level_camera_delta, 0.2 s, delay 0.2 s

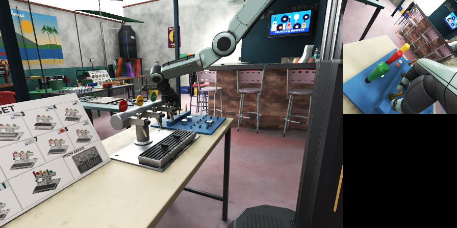R -10 288 1118, 15 99 -6, 36 0 93, 9, tips 20 36 149, 21 77 151, 8 52 90, -14 48 80. Base. Camera 1149, -1 25 97, 100 4 0

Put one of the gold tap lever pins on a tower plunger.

R500500500500500500491t500508500i501491500m499500500r500500500 B500500500
